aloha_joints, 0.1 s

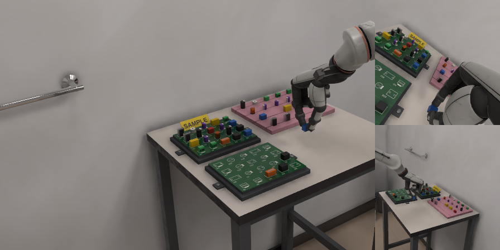R joints 0 0 118 -4 26 -9, 627 27 85, 5 1 -100, 100 1 5, 1, tips 22 50 176, 23 81 178, 9 64 90, -14 61 80, -31 59 73. Torso joints 348. Base. Camera -234 803 654, 81 -39 -44, -46 -88 -8
[-0.002, -0.005, 2.051, -0.073, 0.462, -0.161, 0.01, 0.022, 0.050, 0.176, 0.023, 0.081, 0.178, 0.009, 0.064, 0.090, -0.014, 0.061, 0.080, -0.031, 0.059, 0.073, 0.348, 0.000, 0.000, 0.000]

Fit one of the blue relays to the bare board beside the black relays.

[-0.123, -0.090, 2.138, -0.253, 0.482, 0.093, 0.00, 0.023, 0.067, 0.171, 0.026, 0.064, 0.172, 0.009, 0.063, 0.090, -0.015, 0.062, 0.079, -0.031, 0.059, 0.073, 0.348, 0.000, 0.000, 0.000]
